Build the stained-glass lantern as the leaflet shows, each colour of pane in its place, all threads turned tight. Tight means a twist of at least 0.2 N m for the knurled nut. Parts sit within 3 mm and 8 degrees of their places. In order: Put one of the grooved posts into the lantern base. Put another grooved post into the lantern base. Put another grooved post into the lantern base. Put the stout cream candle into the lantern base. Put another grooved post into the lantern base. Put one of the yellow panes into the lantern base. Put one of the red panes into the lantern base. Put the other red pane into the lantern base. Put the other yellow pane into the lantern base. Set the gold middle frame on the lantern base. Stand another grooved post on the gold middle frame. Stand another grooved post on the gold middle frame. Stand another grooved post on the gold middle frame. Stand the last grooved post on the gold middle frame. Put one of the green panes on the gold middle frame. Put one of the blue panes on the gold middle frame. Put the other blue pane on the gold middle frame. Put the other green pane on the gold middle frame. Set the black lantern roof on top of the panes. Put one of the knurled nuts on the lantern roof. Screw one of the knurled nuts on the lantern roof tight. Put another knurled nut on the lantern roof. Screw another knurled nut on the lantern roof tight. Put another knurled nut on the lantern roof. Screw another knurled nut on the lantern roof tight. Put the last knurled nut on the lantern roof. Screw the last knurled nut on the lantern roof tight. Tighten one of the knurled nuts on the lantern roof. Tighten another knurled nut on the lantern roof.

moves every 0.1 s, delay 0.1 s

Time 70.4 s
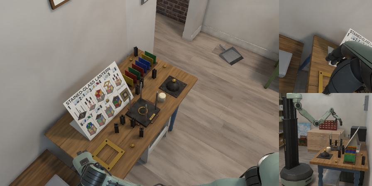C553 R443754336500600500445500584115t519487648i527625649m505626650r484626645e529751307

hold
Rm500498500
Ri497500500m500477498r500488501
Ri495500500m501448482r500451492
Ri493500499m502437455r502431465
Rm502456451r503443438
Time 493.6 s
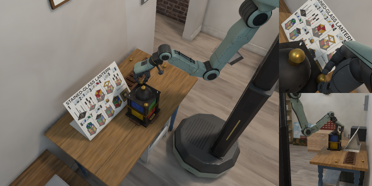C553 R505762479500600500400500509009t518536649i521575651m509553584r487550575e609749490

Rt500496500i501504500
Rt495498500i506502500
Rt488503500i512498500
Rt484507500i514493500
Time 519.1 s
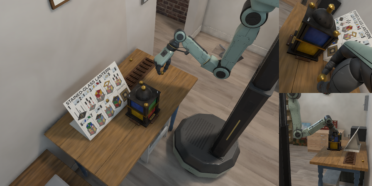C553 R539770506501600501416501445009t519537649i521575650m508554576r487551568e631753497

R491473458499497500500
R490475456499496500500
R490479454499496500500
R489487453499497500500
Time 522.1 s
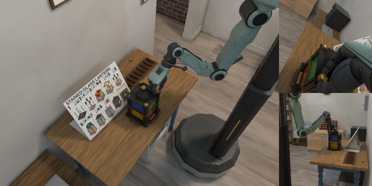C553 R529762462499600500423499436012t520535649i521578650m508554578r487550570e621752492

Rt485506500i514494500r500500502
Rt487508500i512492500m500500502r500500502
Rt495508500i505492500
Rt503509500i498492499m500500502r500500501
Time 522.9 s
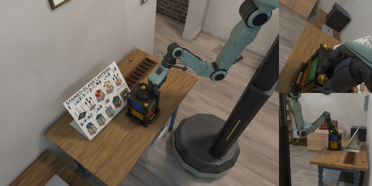C553 R529762462499600500423499436000t505545649i535570651m508554583r487550574e621752492

Rt509503499i494495498
Rt510504498i493495497
Rt511505498i493494497
Rt511505498i493493497
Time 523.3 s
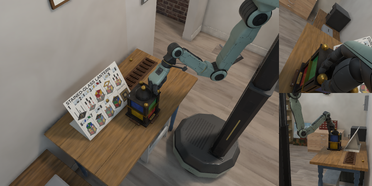C553 R529762461499600500423499436003t510541649i530573651m508554584r487550575e621752492

Rt511507498i495492498
Rt509508498i496491498
Rt504500500i497500500
Rt502497499i499502499
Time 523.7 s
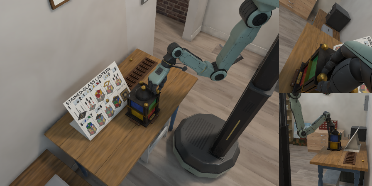C553 R529762462499600500423499436009t519537649i522576651m508554584r487550575e621752492

Rt502496499i500504499
Rt498497499i502503499
Rt491499500i508501500
Rt485504500i514496500
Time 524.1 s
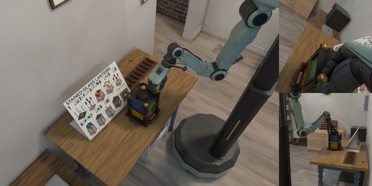C553 R529762462499600500423499436014t521533648i521579650m508554584r487550575e621752492

Rt484508500i515492500
Rt490509500i508492500
Rt499509500i501492500
Rt506510500i496491499
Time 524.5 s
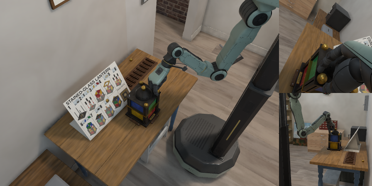C553 R529762462499600500423499436005t503540649i538573650m508554584r487550575e621752492

Rt508509499i495491498
Rt507505500i495493498
Rt508504500i495494498
Rt509503499i495495497
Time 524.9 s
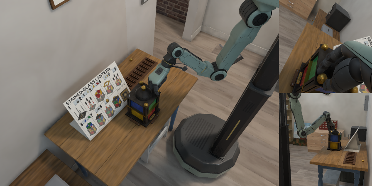C553 R529762462499600500423499436000t506545649i535570651m508554584r487550575e621752492

Rt511503498i494495497
Rt512504498i493495497
Rt512505498i493494497
Rt511507498i493493498
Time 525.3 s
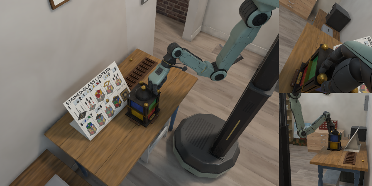C553 R529762462499600500423499436005t511540649i530574651m508554584r487550575e621752492

Rt510508498
hold
Rt503498500i498501500
Rt502495499i498504499
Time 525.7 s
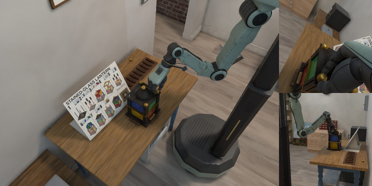C553 R529762462499600500423499436009t520537649i522576651m508554584r487550575e621752492

Rt500496499i499504499
Rt494498500i505502500
Rt487502500i512498500
Rt484507500i516493500
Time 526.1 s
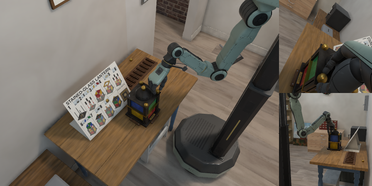C553 R529762462499600500423499436015t519533648i522580650m508554584r487550575e621752492

Rt488509500i512491500
Rt496509500i504492500
Rt503509500i497491499
Rt507510499i494491498
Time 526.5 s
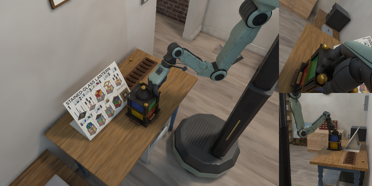C553 R529762462499600500423499436002t503541649i538571651m508554584r487550575e621752492

Rt508505500i495493498
Ri496494498
Rt508504499i495495497
Rt509504498i494495497
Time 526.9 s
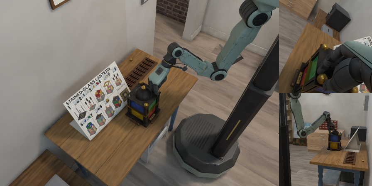C553 R529762462499600500423499436000t506544649i535570651m508554584r487550575e621752492

Rt511504498i493495497
Rt511504498i493494497
Rt511505498i493493497
Rt510507498i494492498
